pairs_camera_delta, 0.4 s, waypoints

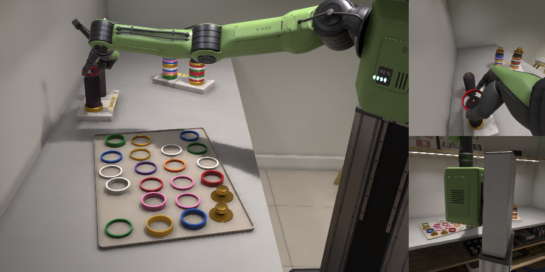R -348 -212 1403, -56 57 60, 44 -41 80, 37, tips 16 9 125, 15 80 126, 6 44 71, -10 40 63. Base. Camera 1450, 5 -88 -47

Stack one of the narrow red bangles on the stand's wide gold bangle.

position x=-2 y=+47 z=+25 rotation rx=+1.7 ry=-1.7 rz=+3.9 grip=-3 thumb thumb_x=+0 thumb_y=+3 thumb_z=+0 index index_x=+0 index_y=-3 index_z=+0 middle middle_x=+0 middle_y=+0 middle_z=+0 ring ring_x=+0 ring_y=+0 ring_z=+0 | base forward=+0 left=+0 turn_left=+0.0
